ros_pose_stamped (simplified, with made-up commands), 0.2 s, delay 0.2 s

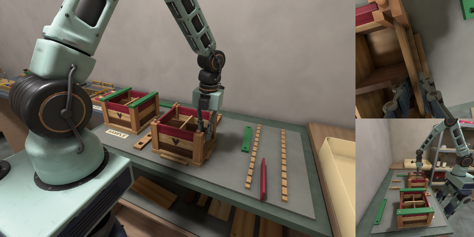R 429 -178 106, -1 1 -100, 0 -100 -1, 17. Base. Camera -140 -348 496, 78 40 -48, 45 -90 -1
pose: {position: {x: 0.4286, y: -0.1783, z: 0.1062}, orientation: {x: -1.000, y: 0.000, z: 0.003, w: 0.003}}
gripper: {position: 0.0174}
base: {forward: 0.0000, left: 0.0000, turn_left: 0.000}

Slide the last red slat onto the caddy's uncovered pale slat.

pose: {position: {x: 0.4263, y: -0.1892, z: 0.1437}, orientation: {x: -1.000, y: -0.003, z: 0.002, w: 0.003}}
gripper: {position: 0.0172}
base: {forward: -0.0001, left: -0.0002, turn_left: 0.000}
